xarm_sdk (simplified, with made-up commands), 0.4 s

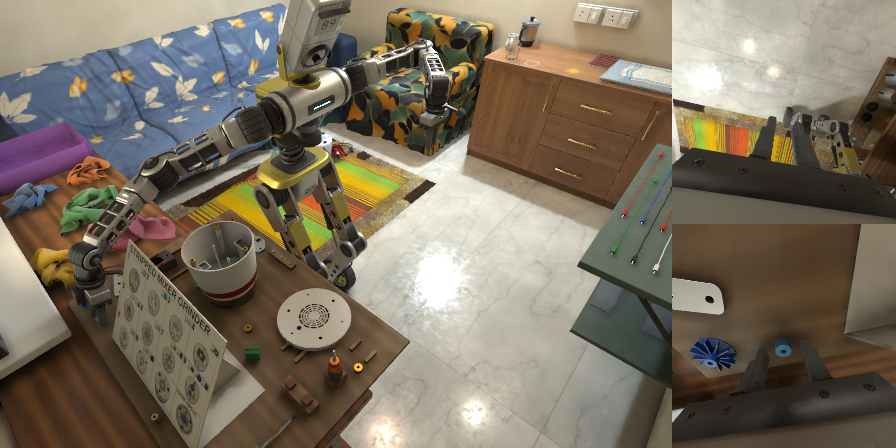R 5 -811 31, 0 -26 -96, 100 1 0, 44. L 342 303 208, 0 0 -100, 0 -100 0, 23. Base. Camera 951 -807 927, -53 53 -67, 73 68 -3
right.set_servo_cartesian([5.1, -810.6, 30.9, 180.0, 15.3, 90.4])
right.set_gripper_position(339)
left.set_servo_cartesian([342.2, 303.4, 208.5, 179.9, -0.2, 0.0])
left.set_gripper_position(177)
base.move(0.0, 0.0, 0.0)

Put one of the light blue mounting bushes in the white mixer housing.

right.set_servo_cartesian([5.0, -810.6, 31.1, 180.1, 14.6, 90.0])
right.set_gripper_position(0)
